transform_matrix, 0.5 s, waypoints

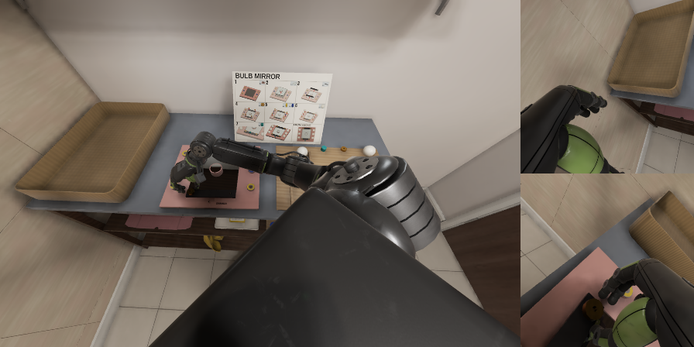R 502 -87 43, 0 1 -100, 54 84 0, 34, tips 15 22 124, 24 71 126, 6 71 125, -10 40 64, -22 40 58. L 441 274 450, 0 0 -100, -100 0 0, 96, tips 15 12 123, 21 -106 124, 4 -106 125, -13 -107 122, -28 -104 102. Base. Head -44 55. Camera 74 -49 619, 41 -40 -82, -69 -72 0
right matrix: -0.839 0.543 0.001 0.502 0.543 0.839 0.005 -0.087 0.002 0.005 -1.000 0.043; gripper: 0.034; thumb: 0.015 0.022 0.124; index: 0.024 0.071 0.126; middle: 0.006 0.071 0.125; ring: -0.010 0.040 0.064; little: -0.022 0.040 0.058
left matrix: 0.001 -1.000 -0.002 0.441 -1.000 -0.001 -0.002 0.274 0.002 0.002 -1.000 0.450; gripper: 0.096; thumb: 0.015 0.012 0.123; index: 0.021 -0.106 0.124; middle: 0.004 -0.106 0.125; ring: -0.013 -0.107 0.122; little: -0.028 -0.104 0.102
base: 0.000 0.000 0.000
head: -0.768 0.961

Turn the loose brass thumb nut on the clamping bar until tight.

right matrix: -0.890 0.455 0.004 0.472 0.455 0.890 0.002 -0.073 -0.002 0.003 -1.000 0.043; gripper: 0.033; thumb: 0.016 0.023 0.124; ring: -0.010 0.040 0.066; little: -0.021 0.039 0.059
left matrix: 0.001 -1.000 -0.003 0.441 -1.000 -0.001 -0.003 0.274 0.003 0.003 -1.000 0.450
head: -0.765 0.961
